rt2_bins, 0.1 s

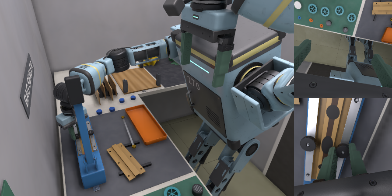R 622 -120 923, 1 -1 -100, 88 47 0, 22. L 335 289 1344, 0 0 -100, 0 -100 0, 110. Base. Camera 592 634 1529, -31 -79 -53, -93 37 -1

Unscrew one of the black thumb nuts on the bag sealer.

0 128 128 128 128 128 127 169 128 128 128 128 128 128 0 128 128 128
